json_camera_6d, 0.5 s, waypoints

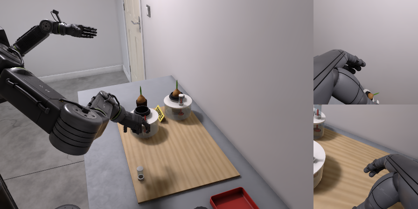R -82 102 980, 5 67 74, 100 -4 -4, 75, tips 13 -5 105, 20 83 106, 5 83 105, -9 34 55, -18 33 50. L -345 -369 1224, 82 31 -49, -56 21 -80, 81, tips 13 10 103, 18 -89 104, 3 -89 105, -11 -90 102, -24 -88 86. Base. Camera 746, -4 -85 -53
{"right": {"position": [-0.082, 0.102, 0.980], "rotation": [-0.004, -0.740, 0.673, 0.999, -0.040, -0.037], "gripper": 0.075, "thumb": [0.013, -0.005, 0.105], "index": [0.020, 0.083, 0.106], "middle": [0.005, 0.083, 0.105], "ring": [-0.009, 0.034, 0.055], "little": [-0.018, 0.033, 0.050]}, "left": {"position": [-0.345, -0.369, 1.224], "rotation": [0.143, -0.927, -0.347, -0.557, 0.215, -0.802], "gripper": 0.081, "thumb": [0.013, 0.010, 0.103], "index": [0.018, -0.089, 0.104], "middle": [0.003, -0.089, 0.105], "ring": [-0.011, -0.090, 0.102], "little": [-0.024, -0.088, 0.086]}, "base": [0.000, 0.000, 0.000]}

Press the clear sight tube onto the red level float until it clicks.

{"right": {"position": [-0.093, 0.207, 0.878], "rotation": [0.478, -0.692, 0.542, 0.861, 0.245, -0.446], "gripper": 0.075, "thumb": [0.013, -0.005, 0.105], "index": [0.020, 0.082, 0.106], "middle": [0.005, 0.084, 0.105], "ring": [-0.009, 0.034, 0.055], "little": [-0.018, 0.033, 0.049]}, "left": {"position": [-0.344, -0.369, 1.223], "rotation": [0.145, -0.927, -0.346, -0.556, 0.214, -0.803], "gripper": 0.081, "thumb": [0.013, 0.010, 0.103], "index": [0.018, -0.089, 0.104], "middle": [0.003, -0.089, 0.105], "ring": [-0.011, -0.090, 0.102], "little": [-0.024, -0.088, 0.086]}, "base": [0.000, 0.000, 0.000]}
